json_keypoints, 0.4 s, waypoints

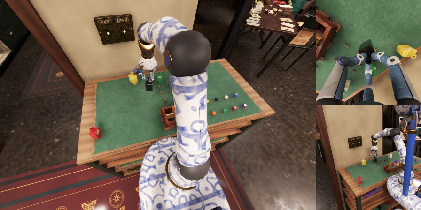R 535 43 165, 0 1 -100, 98 18 0, 12, tips 0 -12 147, 13 9 147, -12 7 146. Base. Head -15 55. Camera 10 132 662, 55 -15 -82, -26 -97 0
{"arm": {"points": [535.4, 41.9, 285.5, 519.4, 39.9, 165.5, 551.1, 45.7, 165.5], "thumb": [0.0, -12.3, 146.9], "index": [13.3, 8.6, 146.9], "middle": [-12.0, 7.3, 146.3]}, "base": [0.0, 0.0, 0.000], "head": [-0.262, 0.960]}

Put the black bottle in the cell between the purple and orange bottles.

{"arm": {"points": [483.2, -14.6, 326.5, 470.3, -7.4, 207.0, 489.6, -13.3, 206.2], "thumb": [0.0, 0.7, 140.0], "index": [-2.6, -3.2, 137.0], "middle": [3.0, -1.6, 137.4]}, "base": [0.1, -0.6, -0.001]}
